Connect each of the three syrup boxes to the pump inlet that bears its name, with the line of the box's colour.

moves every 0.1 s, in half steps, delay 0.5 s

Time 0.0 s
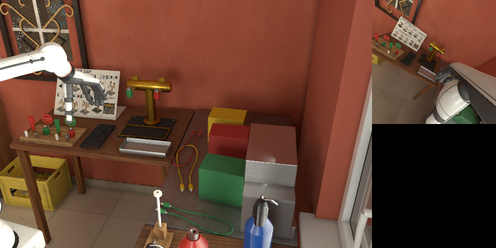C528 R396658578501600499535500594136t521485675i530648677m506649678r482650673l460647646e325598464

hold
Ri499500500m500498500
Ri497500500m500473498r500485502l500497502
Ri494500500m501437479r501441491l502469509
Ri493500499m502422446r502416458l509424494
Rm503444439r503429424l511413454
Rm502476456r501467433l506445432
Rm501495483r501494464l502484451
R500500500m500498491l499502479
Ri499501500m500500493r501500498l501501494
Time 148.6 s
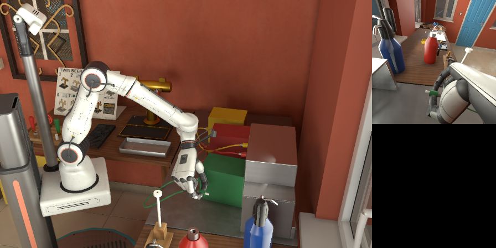C528 R512739549539591485455505411004t524548654i527582656m509565587r485561578l468560571e409628593

R563468547511484496500
R552478541509488495500t506530484
R538486530507492497500
R518492515
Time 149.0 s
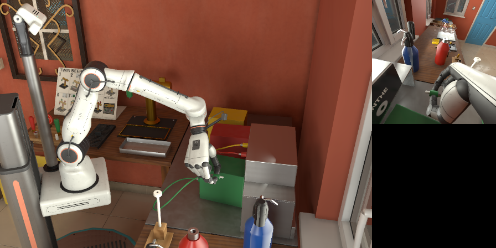C528 R527724555542590497465514407003t524548654i526581656m509564588r485562579l468559571e409628593

R505496505
R498498500501498496500t505528485i505473483
Rt505524488i504477486m500501499r500501499l500501499
Rt505520490i504480489m500501497r500501497l500501498
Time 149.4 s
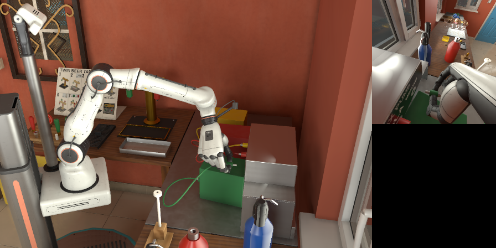C528 R540718564544590508474521406003t524548653i526581656m509564588r485562579l468560572e414631594

Rt504516493i502484492l500501498
Rt504513494i503487493m500500499r500500499l501500500
R496498499m500499501r500500501
hold
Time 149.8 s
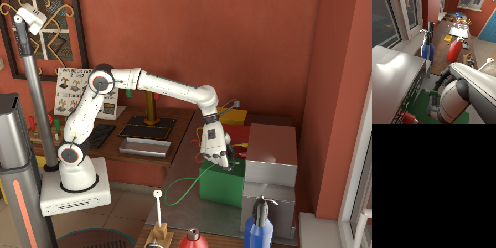C528 R542718566545589509476522405003t524548653i526581656m509564588r485562579l468560572e416631594

Rt502514494m500499502r500500501l501499502
hold
hold
hold
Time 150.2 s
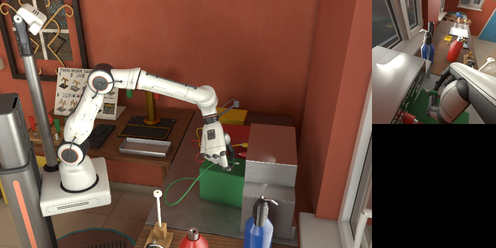C528 R542718566545589510476522405004t526548654i526582657m509565586r486562577l468561570e415631594

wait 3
R508498499502502502500
R519500497501504504500
R525502496501504504500
R525502496t502517493i502483491m500500501r500499500
R519498495t502515494i502485492
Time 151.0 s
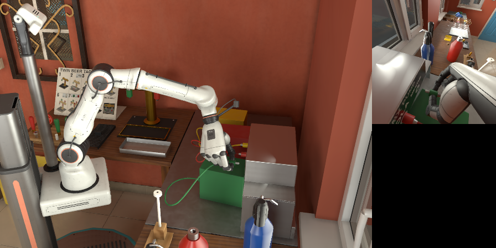C528 R541718566545589509476522405004t526548654i527582657m509564588r486562579l469560572e415631594

R513498496500500500500
R507502497t503514494i503487493
R503504496
R500500498
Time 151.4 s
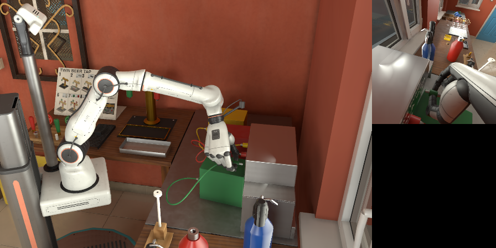C528 R546718565543590509474522406004t526548654i527582657m509564588r486562579l469560572e420634594

R500494500t503515494i502485492
R502490502t503519492i503482490
R501488504t503522490i503479487
R502494502t503518492i501481489m500500499
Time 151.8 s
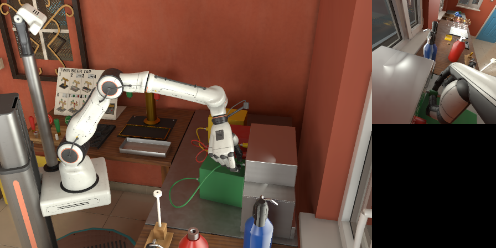C528 R549719564542590509473522406004t526548654i527582657m509564589r486561579l469560572e424636593

R504498501t503520490i499478486
Rt504524487i502475484
Rt505527485i506474483
Rt505530484i506471481m500500501
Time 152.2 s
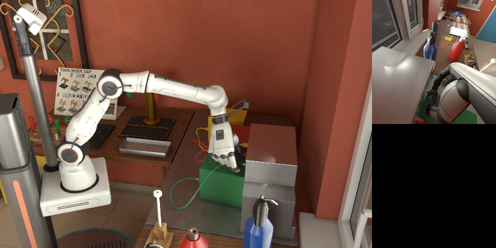C528 R549718564542590509473522406003t526549654i531582657m509564589r486561579l469560572e424636593

Ri506471481
hold
Rt505529484
R502498498500502500500
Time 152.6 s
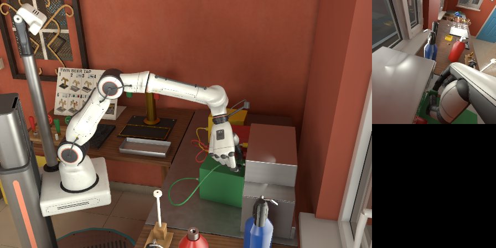C528 R549718564542590509473522406003t526548654i526582657m509564588r486561579l469560572e424637593

R519498495500508502500
R534498493502514502500
R529500495502510502500
R519498495t505528485i506471481
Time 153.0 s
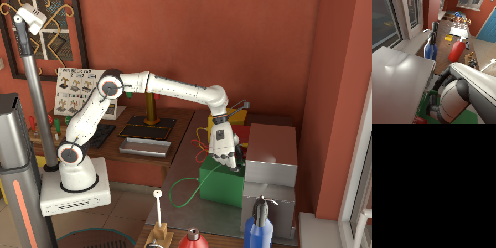C528 R549718564543590509473522406003t525549653i526582657m509564589r486561579l469560572e424637593

R498498500498494500500
R488500502498490498500
R488500502
R489498502500498500500
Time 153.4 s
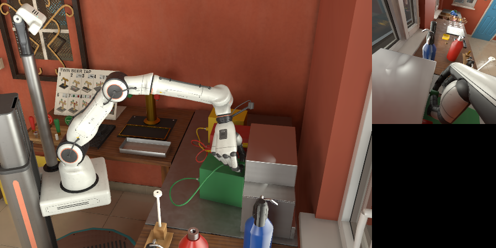C528 R552718564542590507467522408002t523549653i526582656m509564589r486561579l469560572e429640593

hold
hold
hold
R500498502
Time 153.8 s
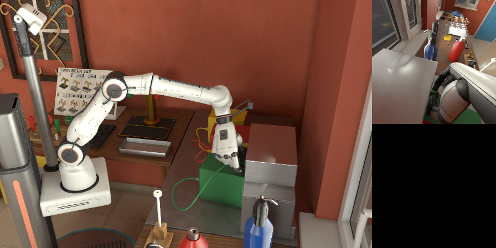C528 R552718563543590508471522407002t524549654i527581656m509564589r486561579l469560572e428639593

R506498501t503523488i504478486
R504498501500500500500t501508497i501491496
R500498500t501499500i501500500
R498498502t501498500i501501500
R495498503t501498500i500501500
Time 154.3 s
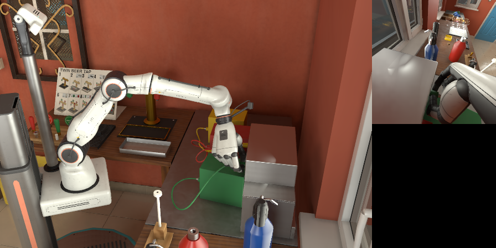C528 R552718563543590508471522407002t524549654i527581656m509564589r486561579l469560572e427639593

R487492504t501498500i500501500
R477482506t501495500i499506499m500499502r500499502l500499502
R464470508t500493500i498510499m500499508
R460468508t500495500m500497510r500497509l501497507
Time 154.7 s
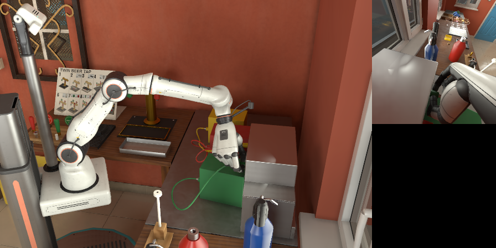C528 R552718563542590508471522407005t523547654i526583657m509564589r486561579l469560572e428639593

R473478504i499504500m500498510r500498506l501498504
R488492502m499500508l501498508
R498500500m499501506r500498505l501499506
Rl501499506
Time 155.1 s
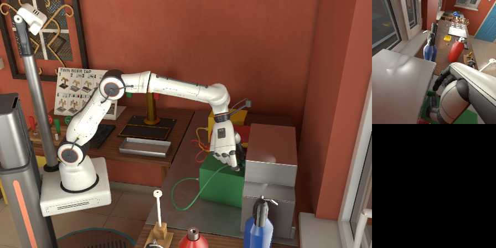C528 R549716564543590508471522407010t524544654i526587656m509563590r486560580l468559573e425638593

R496494499
R486480502r500500503
R475460504r500501502
R460440508
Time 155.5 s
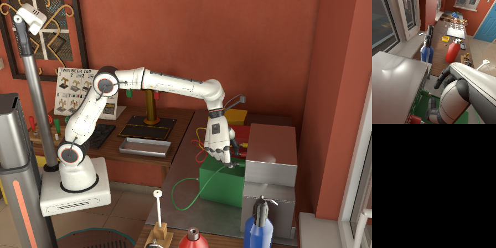C528 R545712565543590508471522407017t524540654i524594656m509561603r486558587l469556580e420634594

R449426512t499497500i499503500
R445424513t498491502i498508502
R449430512t496487512i497513512
R458442511t497486518i498516521
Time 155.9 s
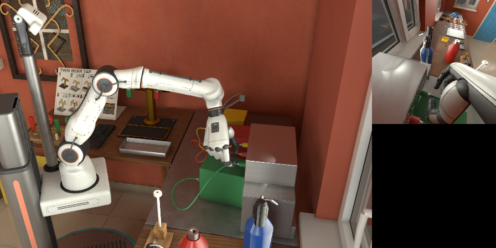C528 R543710565543590508471522407017t524540654i525594656m509562605r486556592l470555584e419633594

R468458509t502483518i499515517
R483478503t501482511i500512508
Rt500483505i500516502
R498500500t500482501i500519500
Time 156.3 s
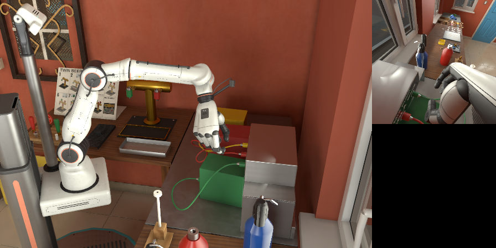C528 R533695568543590508471522407025t523534655i523599658m508562605r486557593l470555585e408628594

Rt500483500i500520500
Rt499481499i500516499
Rt499486498i500512498
hold
